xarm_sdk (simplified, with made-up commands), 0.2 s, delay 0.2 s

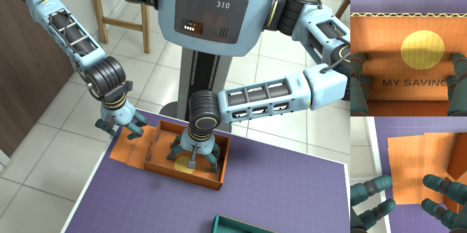R 434 -145 46, 0 10 -100, 0 100 10, 35, tips 19 -26 113, 19 25 114, -19 25 114, -19 -25 114. L 436 60 13, 0 0 -100, 0 -100 0, 112, tips 18 66 131, 19 -66 131, -19 -66 131, -19 66 131. Base. Camera 787 74 677, -58 -13 -81, -28 96 5
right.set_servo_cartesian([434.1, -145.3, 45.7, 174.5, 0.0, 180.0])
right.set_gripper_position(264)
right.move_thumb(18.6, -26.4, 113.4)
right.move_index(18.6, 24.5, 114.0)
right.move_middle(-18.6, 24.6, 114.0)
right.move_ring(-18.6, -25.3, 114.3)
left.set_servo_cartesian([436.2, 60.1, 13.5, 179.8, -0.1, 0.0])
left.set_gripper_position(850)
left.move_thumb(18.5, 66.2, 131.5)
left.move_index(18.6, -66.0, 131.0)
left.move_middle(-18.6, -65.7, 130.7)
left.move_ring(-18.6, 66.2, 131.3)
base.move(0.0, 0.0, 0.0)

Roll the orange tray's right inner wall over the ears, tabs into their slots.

right.set_servo_cartesian([436.8, -152.2, 10.0, 173.9, -0.1, 180.0])
right.set_gripper_position(286)
right.move_thumb(18.5, -27.8, 111.8)
right.move_index(18.6, 28.1, 111.7)
right.move_middle(-18.6, 28.2, 111.7)
right.move_ring(-18.6, -27.7, 112.1)
left.set_servo_cartesian([435.9, 60.2, 4.7, 179.7, 0.3, -0.3])
left.set_gripper_position(771)
left.move_thumb(18.3, 63.4, 132.6)
left.move_index(18.6, -57.5, 133.9)
left.move_middle(-18.6, -57.2, 133.5)
left.move_ring(-18.6, 60.3, 133.7)
base.move(0.0, -0.1, 0.0)
